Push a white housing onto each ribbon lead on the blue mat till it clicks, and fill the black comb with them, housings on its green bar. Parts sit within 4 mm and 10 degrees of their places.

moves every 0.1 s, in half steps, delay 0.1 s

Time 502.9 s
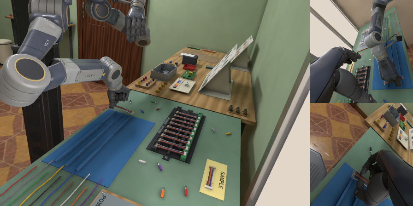C525 R471609459500600501522499598003t518533607i519558608m507545562r490543556l478542551e432550365 L480542485501597474496526597096t515512623i521394624m504394625r487393622l472396602e488553578

R521464442500536500500
R528480424500548500500
R531490414500554500500
R533496408500558500500
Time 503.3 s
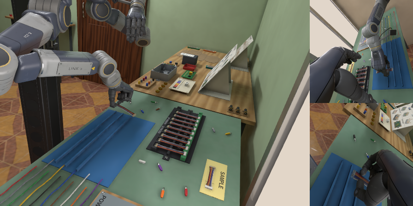C525 R476603445501600502550498586003t518533607i519558608m507545562r490543556l478542551e417544362 L479542485501597474496526597096t515512623i521394624m504394625r487393622l472396602e488553578

R536500405500558500500
R535500406499558502500
R533500408497558500500
R535500406497558500500m500500501
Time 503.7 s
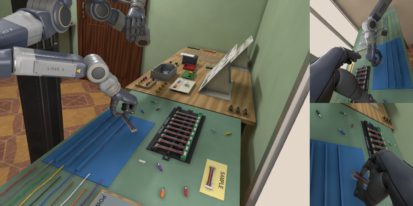C525 R485603422501600501586499552003t518533607i519558608m507545562r490543556l478542551e397544366 L479542485501597474496526597096t515512623i521394624m504394625r487393622l472396602e488553578

R535500406500558500500t501506497i501495497
R533498408500558500500t500504498i500496498
R533498408497558500500
R533502408497558500500t500505497i501495498
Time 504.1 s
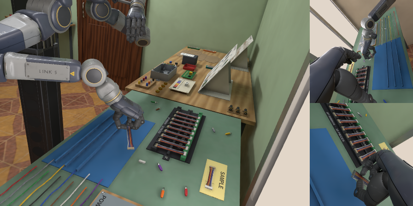C525 R492603403501600501599499515003t518533607i518558608m507545563r490543556l478542551e393548369 L479542485501597474496526597096t515512623i521394624m504394625r487393622l472396602e488553578

R532514412500556500500t500506497i501494497
R532528419500552500500t500507496i501493496m500500499e524540512
R526536435497542500500t501508496i502492496
R516538456497528500500t501509495
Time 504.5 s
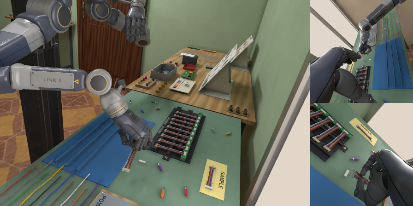C525 R499607384500600501597500474003t518533606i518558608m507545563r490543556l478542551e396557372 L479542485501597474496526597096t515512623i521394624m504394625r487393622l472396602e488553578

R508536478498514499500i502491495
R501534496t500508496i500492496r500500499
R499536502t500504498i500495497
R499538504t500503499i501496498m500500501
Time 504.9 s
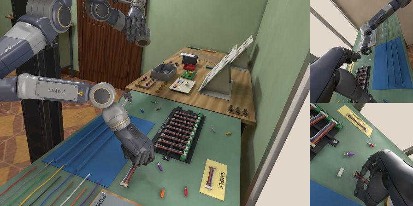C525 R500615380500600500594500465003t518534606i518559608m507545562r490543556l478542551e398562375 L479542485501597474496526597096t515512623i521394624m504394625r487393622l472396602e488553578

R499530502r500500501
R497520503497500500500m500500502l501500501
R497512503489500504500t500503498
R500506506479500509500
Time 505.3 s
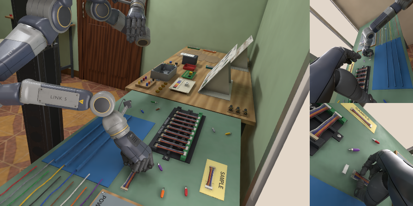C525 R500621380500600498594499465003t518533607i519558608m507545564r490543557l478541551e398566378 L479542485501597474496526597096t515512623i521394624m504394625r487393622l472396602e488553578

R502500507474500509500i500497498r500500501e529510496
R502498507475500508500m500500501l500500501
R499498504485500506500
hold
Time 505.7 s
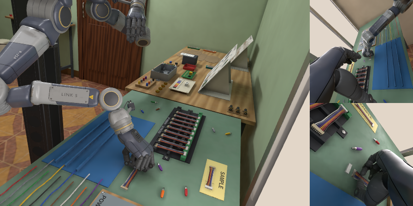C525 R501622380494598481594499465003t518534606i518559608m507545565r490543558l478541552e403568378 L480542485501597474496526597096t515512623i521394624m504394625r487393622l472396602e489553578

Ri501496498
R499498502m500500499r500500499
Rl500500499
R502498504500498500500
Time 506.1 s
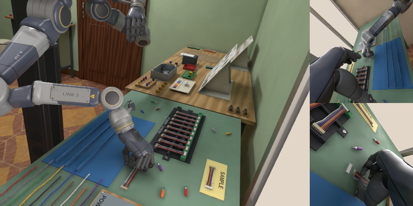C525 R501622380493598480594500465003t518534606i519559608m507545565r490543558l478541553e403568378 L479542485501597474496526597096t515512623i521394624m504394625r487393622l472396602e489553578

R504498508500494500500
R505500510500492500500
R505500510500494500500
R502500507500496500500
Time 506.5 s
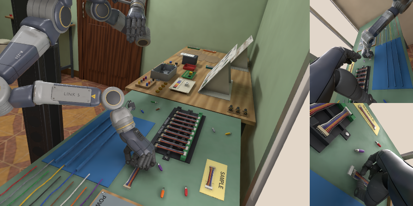C525 R502622382494598480595500469003t518534606i519559608m507545564r490543557l478541552e404568377 L479542485501597474496526597096t515512623i521394624m504394625r487393622l472396602e489553578

hold
R500498503
R499498504
R499498504
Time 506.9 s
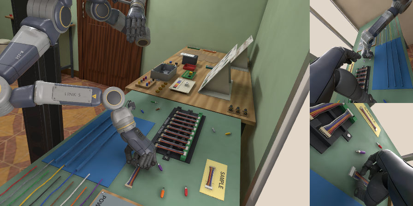C525 R502622382494598480596500470003t518534606i519559608m507545564r490543557l478541552e405568377 L479542485501597474496526597096t515512623i521394624m504394625r487393622l472396602e489553578

hold
R500498503
R499498504
hold
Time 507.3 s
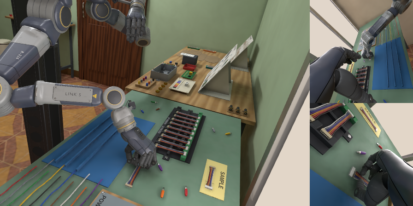C525 R503622383494598480596500470003t518534606i519559608m507545564r490543557l478541552e405568377 L479542485501597474496526597096t515512623i521394624m504394625r487393622l472396602e489553578

R497498503
hold
R499498502
R500498503
R499498504
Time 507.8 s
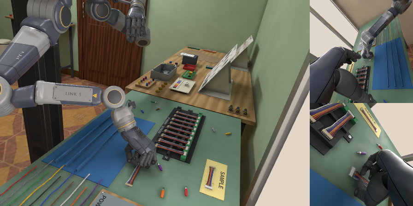C525 R502622383494598480596500470003t518534606i519559608m507545564r490543557l478541552e405568377 L479542485501597474496526597096t515512623i521394624m504394625r487393622l472396602e489553578

hold
R497496503
hold
R500498503
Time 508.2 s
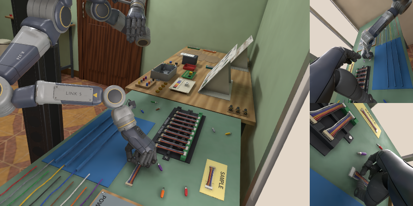C525 R502621384494598480596500470003t518534606i519559608m507545564r490543557l478541552e405568377 L479542485501597474496526597096t515512623i521394624m504394625r487393622l472396602e489553578

R500498503
hold
R499498504
hold
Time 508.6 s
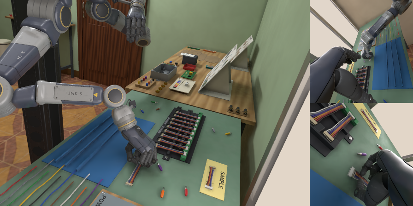C525 R503621384494598480595500470003t518534606i519559608m507545564r490543557l478541552e405568377 L479542485501597474496526597096t515512623i521394624m504394625r487393622l472396602e489553578

hold
R500500503
hold
hold
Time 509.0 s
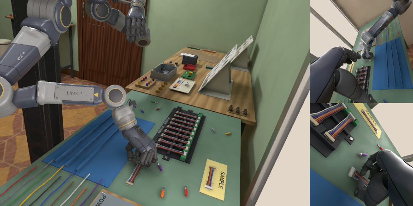C525 R503621385494598480596500470003t518534606i519559608m507545564r490543557l478541552e406569377 L479542485501597474496526597096t515512623i521394624m504394625r487393622l472396602e489553578

hold
hold
hold
R496498502
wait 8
R498498499
hold
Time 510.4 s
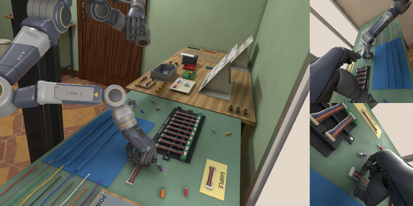C525 R503621385494598480596500470003t518534606i519559608m507545564r490543557l478541552e406569378 L479542485501597474496526597096t515512623i521394624m504394625r487393622l472396602e489553578

R498502499
R500504500
hold
R500500503
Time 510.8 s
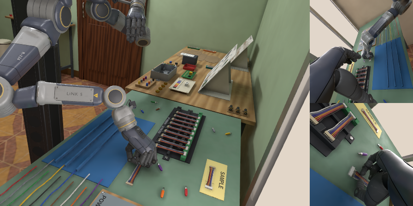C525 R503622384494598480596500470003t518534606i519559608m507545564r490543557l478541552e406569378 L479542485501597474496526597096t515512623i521394624m504394625r487393622l472396602e489553578

hold
R499500504500498500500
R499498504
R497498503
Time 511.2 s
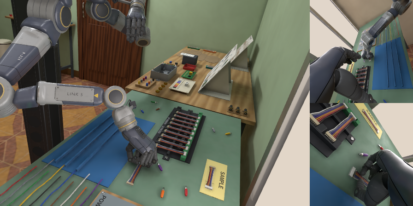C525 R503622385494598480596500471003t518534606i519559608m507545564r490543557l478541552e406569378 L479542485501597474496526597096t515512623i521394624m504394625r487393622l472396602e489553578

R497498503
R500498503t501503499i500495497
R499498504
hold
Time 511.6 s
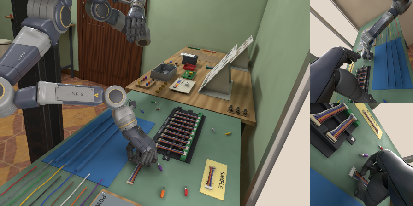C525 R503622385494598480596500471003t518533607i518558608m507545564r490543557l478541552e406569378 L479542485501597474496526597096t515512623i521394624m504394625r487393622l472396602e489553578

R497498503i501496498m500500499
R500498503
R500498503
R497498503
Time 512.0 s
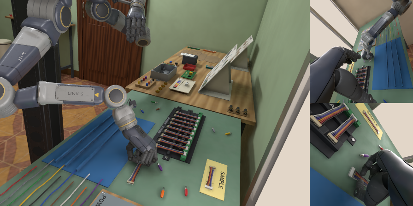C525 R503622386494598480596500471003t518533607i519558607m507545564r490543557l478541552e406569378 L479542485501597474496526597096t515512623i521394624m504394625r487393622l472396602e489553578

R497496503
R500496503
R500498503
R497498503
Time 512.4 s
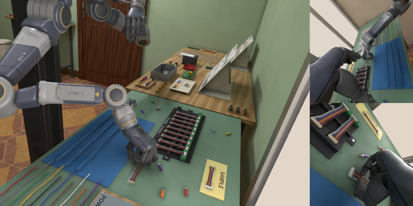C525 R503621386494598480596500471003t518533607i519558607m507545563r490543557l478541552e406569378 L479542485501597474496526597096t515512623i521394624m504394625r487393622l472396602e489553578

R497498503
R500498503
R500498503
R499498504
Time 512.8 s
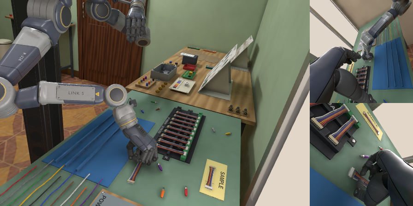C525 R503621387494598480596500471003t518533607i519558607m507545563r490543557l478541552e407569378 L479542485501597474496526597096t515512623i521394624m504394625r487393622l472396602e489553578

R499500504
hold
R499500502
hold
hold
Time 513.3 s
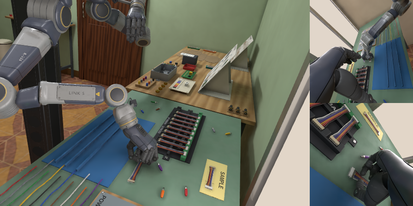C525 R504622387494598480596500471003t518533607i519558607m507545563r490543557l478541552e407570378 L479542485501597474496526597096t515512623i521394624m504394625r487393622l472396602e489553578

R497500497
R495498493
R495498490
R496498489
hold
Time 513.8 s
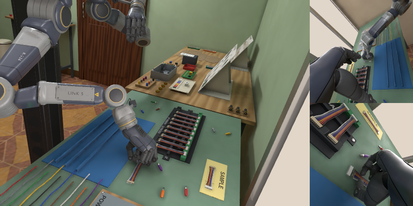C525 R503622386494598480596500471003t518533607i519558607m507545563r490543557l478541552e406569378 L479542485501597474496526597096t515512623i521394624m504394625r487393622l472396602e489553578

hold
hold
R497500500510500495500t500505497
R496500499521498491500
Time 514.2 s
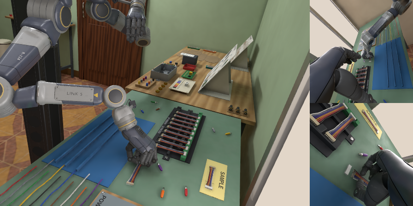C525 R503622385494598480596500471003t518533607i519558607m507545563r490543557l478541552e406569378 L479542485501597474496526597096t515512623i521394624m504394625r487393622l472396602e489553578

R494500498526498491500
R496500499526498491500
R498500499515500494500e488488495
hold
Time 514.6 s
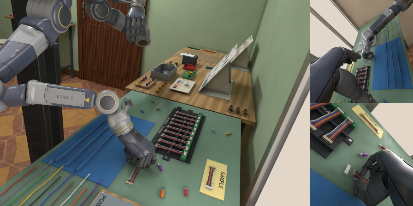C525 R503622385501600499596498472003t518533607i519558608m507545563r490543557l478541552e399566377 L479542485501597474496526597096t515512623i521394624m504394625r487393622l472396602e488553578

hold
hold
hold
Rt500503499i500497499
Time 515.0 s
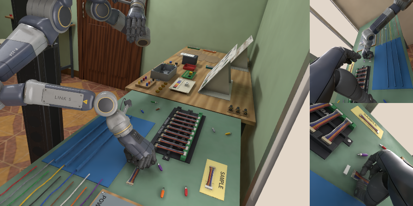C525 R503622385501600499596499472003t518533607i519558608m507545563r490543557l478541552e400565377 L479542485501597474496526597096t515512623i521394624m504394625r487393622l472396602e488553578

Rt500501500i500499500
Rt500499500i500501500
Rt500497500i500502499
R499498502501500498500t500496500i500504500
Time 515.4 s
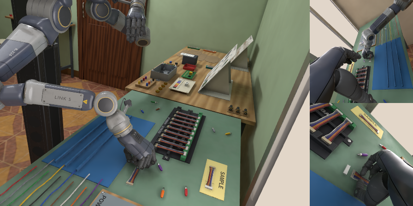C525 R503622385501600499596499472004t518533607i518559608m507545563r490543557l478541552e400566377 L479542485501597474496526597096t515512623i521394624m504394625r487393622l472396602e488553578

Rt500496500i499506500m500499504r500498503l501498502
Rm500499507r500497504l500499503
Rm500499507r500499507l501498504
Rm499500506r500500505l501499505
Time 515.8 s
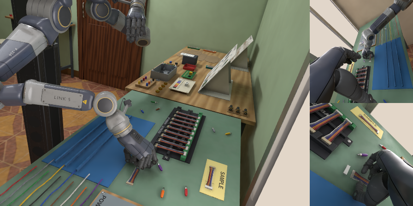C525 R503622385502600500596498472010t518529607i518564608m507543569r490540560l478540554e399566377 L479542485501597474496526597096t515512623i521394624m504394625r487393622l472396602e488553578

hold
Rm500500503r500500502
R499500502l500500502
Rr500500501
R497500503
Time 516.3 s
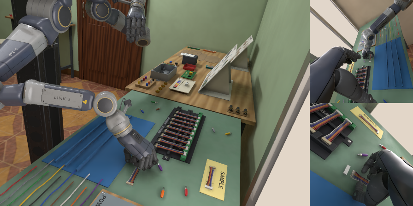C525 R503622385502600500596498472011t518528607i517565608m506543574r490540565l479539559e399566377 L479542485501597474496526597096t515512623i521394624m504394625r487393622l472396602e488553578

R499500504
hold
R499500502
hold
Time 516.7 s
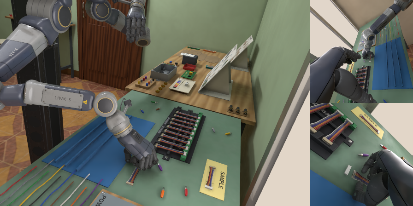C525 R503623386502600500596498472011t518529606i517565608m507543574r490540566l479539560e399566377 L479542485501597474496526597096t515512623i521394624m504394625r487393622l472396602e488553578

hold
Rt500504500i501496500
Rt500505500i501495500
hold
R499500502i500496500
Rt500502500
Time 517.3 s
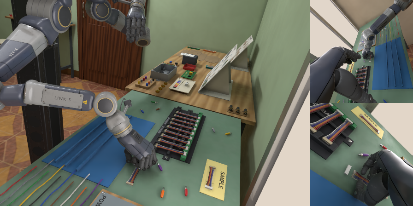C525 R503623386502600500596498472004t518533606i518561608m507543574r490540566l479539560e399566377 L479542485501597474496526597096t515512623i521394624m504394625r487393622l472396602e488553578

hold
Rt500501499i501497499
Rt501509494i502490494m500500498r500500498l500501498
Rt502516491i504484490m500500497r500500497l501500497
